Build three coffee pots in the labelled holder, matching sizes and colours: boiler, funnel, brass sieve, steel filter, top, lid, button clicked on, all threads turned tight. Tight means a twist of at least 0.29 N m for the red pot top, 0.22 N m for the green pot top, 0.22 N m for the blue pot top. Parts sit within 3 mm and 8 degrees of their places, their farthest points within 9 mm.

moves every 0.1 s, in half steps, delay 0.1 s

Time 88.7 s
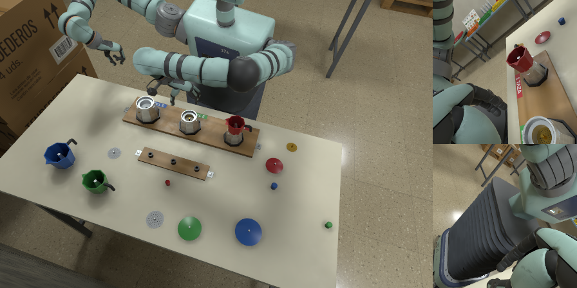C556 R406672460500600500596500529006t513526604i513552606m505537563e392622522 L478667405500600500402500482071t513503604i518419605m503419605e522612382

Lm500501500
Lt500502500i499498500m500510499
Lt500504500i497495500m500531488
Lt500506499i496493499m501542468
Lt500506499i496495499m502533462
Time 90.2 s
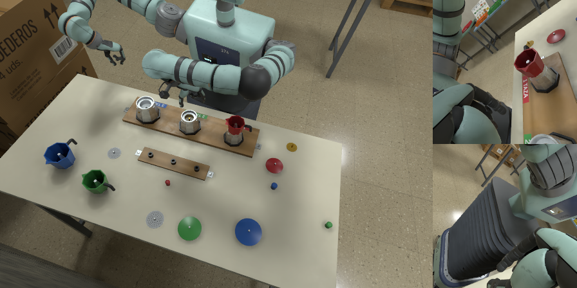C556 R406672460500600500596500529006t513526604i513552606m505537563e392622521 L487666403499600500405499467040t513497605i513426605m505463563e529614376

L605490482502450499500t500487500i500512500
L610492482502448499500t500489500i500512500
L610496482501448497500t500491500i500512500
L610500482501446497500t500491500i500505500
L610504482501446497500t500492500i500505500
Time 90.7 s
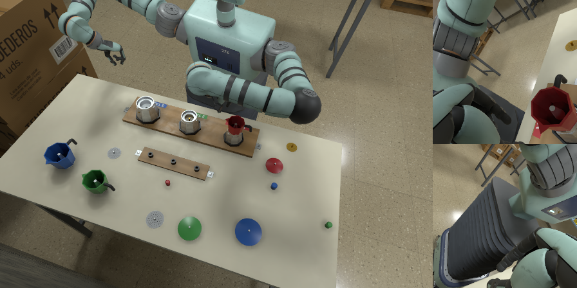C556 R406672460500600500596500529006t513526604i513552606m505537563e392622522 L515665398499600499431499428015t513481605i513444606m505463563e563623365

L611510481501448497500t500500499m500500499
L610518482502448499500t499500500i500502500
L610528482502448499500t500499500i500502500
L610538482501448497500t500498500
L609548480499448498500t500497500i500501500m500500501
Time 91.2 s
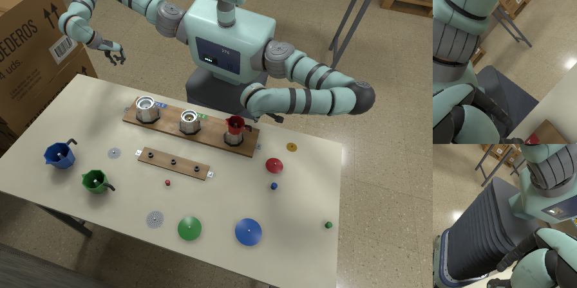C556 R407672460500600500596500529006t513526604i513552606m505537563e392622522 L545671393499600500474500403009t513477605i513447606m505463562e604626378

L609554480499448498500
L607558481499448498500t500498500
L601558483499452498500
L589554484499460498500
L567548489499470498500
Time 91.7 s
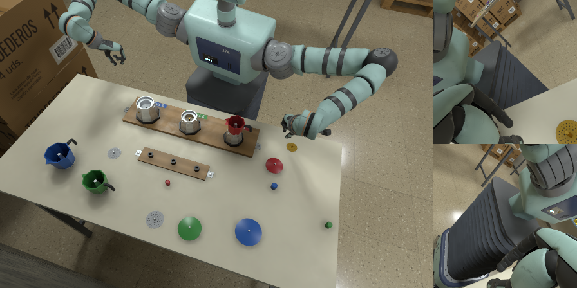C556 R407672460500600500596500529006t513526604i513552606m505537563e392622521 L573686387499600501522501402006t513474604i513448606m505463563e626619406

L544538492499480498500
L526524495499488498500
hold
hold
L501498502498500501500
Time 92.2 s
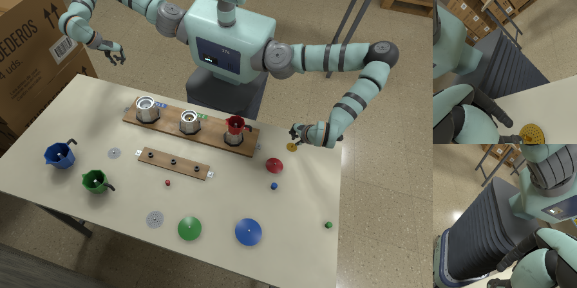C556 R407672460500600500596500529006t513526604i513552606m505537563e392622521 L581694386500600501535500406006t513474604i513448606m505463563e627617412

L501498502
hold
hold
hold
L499496503
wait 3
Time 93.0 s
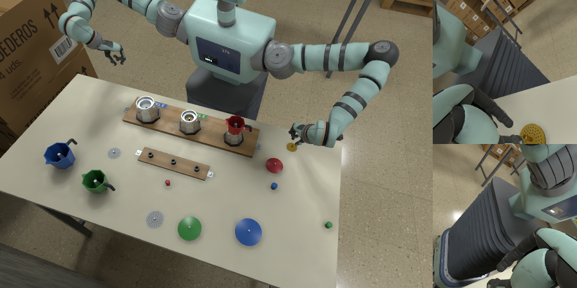C556 R407672460500600500596500529006t513526604i513552606m505537563e392622521 L581694386500600500535500406006t513474604i513448606m505463563e627616412

R501496491500502500500t500499500i500501500 L500508500
R503496477500504500500 L500518500
R504500453500506500500 L501524502502500499500
R505506430500508500500t500499500 L501524502
R506514411500512500500 L500518500
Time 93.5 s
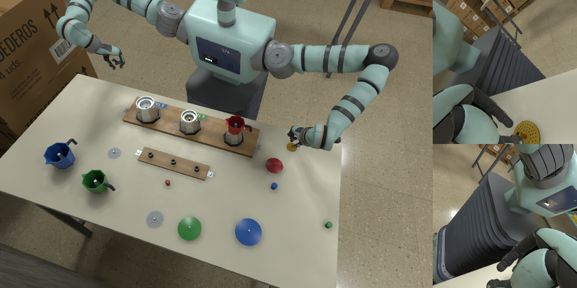C556 R407672452500600501597500526007t513526604i513553606m505537563e390621516 L581698386500600501535501406006t513474604i513448606m505463563e627618410

R508520395498514501500 L501508502t500498500i500504500
R509524388498514501500 L502502504t500495500i501506500
R509528388498516501500 L501500502
R508530386496516502500e499518394 Lt500495500i501506500
R508532386496516502500e508518395 Lt500495500i501506499
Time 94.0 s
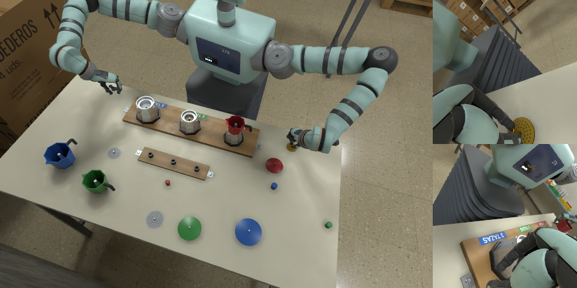C556 R409679422500600501599500513007t513525604i513553606m505537563e385624490 L581701386500600501535501406000t513470605i514453606m505463563e627619408

R508534386498516501500 Lt500499500i500503499
R508536386498516501500 Lm500500499
R508534386496516502500 L501496502t500499499i500501499
R508532390496514502500 L501490502m500500498
R507528404496512502500 L497476503
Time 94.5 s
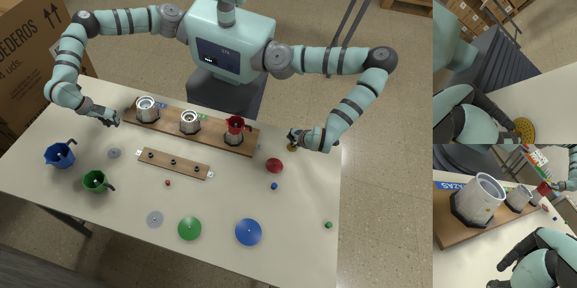C556 R411689390500600501600500499007t513525604i513553606m505537563e390632461 L581701385500600501535501406000t513470605i514454606m505463562e627619408

R506524422496512502500 L493462505
R502518447 L478444509
R500514470498504501500 L456430514e503502503
R499508487 L432420518e499508487
R499500498498502501500 L413416521e493514468
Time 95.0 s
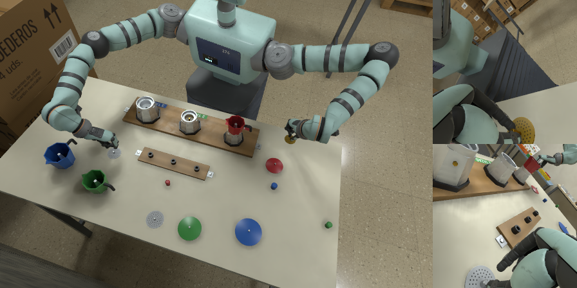C556 R412695374500600501600500492007t513525604i513553606m505537563e400639443 L574687387500600500535500406000t513470605i514454605m505463561e628617412

L402418524
L395422525
L392432526
L392442526
L392456528
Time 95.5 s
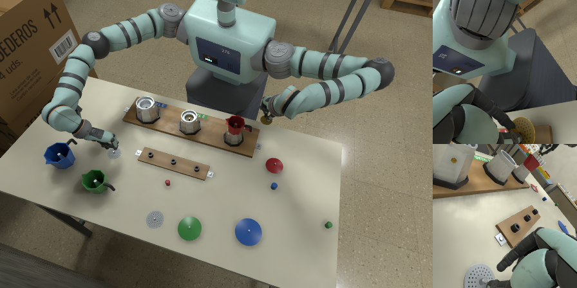C556 R412695373500600500600500492007t513525604i513553606m505537563e401639443 L547667393501600500535500406000t513470605i514454605m505463561e621621397

L392470528
L391482529
L390490527e395512427
L392498528e393506441
L392504528
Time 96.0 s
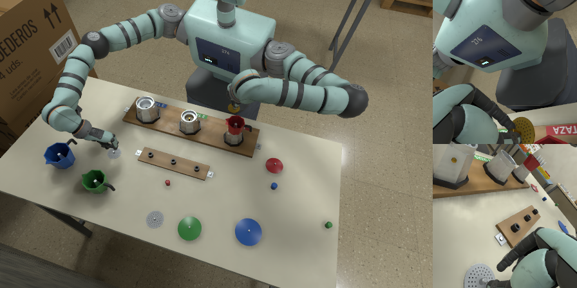C556 R412696373500600500600500492007t513525604i513553606m505537563e400639443 L518662400501600501535500406000t513470605i514454605m505463561e597625374

L392508528
L392512528
L392514526
L392518526
L392520528
